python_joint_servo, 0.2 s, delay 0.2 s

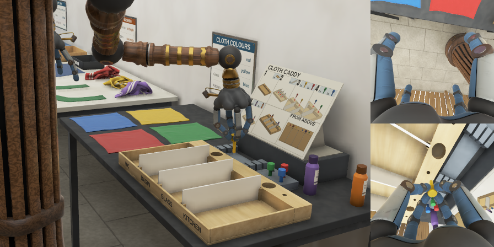R joints -49 63 99 108 -59 -84 -14, 634 -332 973, 9 -9 -99, 69 -72 13, 20, tips 0 -19 178, 20 0 178, 0 20 178, -20 0 178. L joints 89 69 -92 131 73 -102 156, 465 426 1109, 0 0 -100, 42 -91 0, 195, tips 0 110 179, 110 0 179, 0 -110 179, -110 0 179. Torso joints 503. Base. Camera -902 -1104 1521, 81 52 -29, 55 -84 3
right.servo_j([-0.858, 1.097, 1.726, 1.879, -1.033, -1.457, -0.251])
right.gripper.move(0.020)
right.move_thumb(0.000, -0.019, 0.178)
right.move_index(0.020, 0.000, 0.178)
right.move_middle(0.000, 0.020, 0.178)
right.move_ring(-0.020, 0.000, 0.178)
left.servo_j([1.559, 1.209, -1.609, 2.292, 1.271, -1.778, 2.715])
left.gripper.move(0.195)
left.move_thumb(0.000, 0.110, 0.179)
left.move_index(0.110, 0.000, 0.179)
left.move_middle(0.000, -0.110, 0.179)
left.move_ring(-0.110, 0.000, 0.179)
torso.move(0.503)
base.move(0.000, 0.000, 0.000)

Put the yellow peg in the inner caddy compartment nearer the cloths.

right.servo_j([-0.892, 1.079, 1.758, 1.869, -1.012, -1.439, -0.224])
right.gripper.move(0.005)
right.move_thumb(0.000, -0.006, 0.171)
right.move_index(-0.001, 0.000, 0.166)
right.move_middle(0.000, -0.002, 0.166)
right.move_ring(0.000, 0.000, 0.166)
left.servo_j([1.558, 1.209, -1.609, 2.292, 1.270, -1.778, 2.716])
